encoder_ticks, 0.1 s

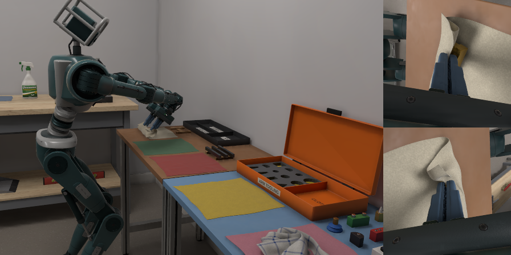R joints 74 -19 -89 23 105 -107 -44, 425 79 38, -62 1 -78, -78 2 62, 2. L joints 76 32 -93 69 107 -108 -52, 422 210 38, -64 1 -77, 77 -2 -64, 2. Torso joints 364. Base. Camera -182 -1872 526, 38 90 -23, 92 -39 3
2895,1835,1038,2314,3246,835,1544,2,2916,2408,988,2838,3264,823,1461,2,364,0,0,2048

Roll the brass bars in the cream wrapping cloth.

2899,1846,1036,2339,3237,853,1553,2,2928,2394,968,2811,3274,827,1445,0,364,0,0,2048
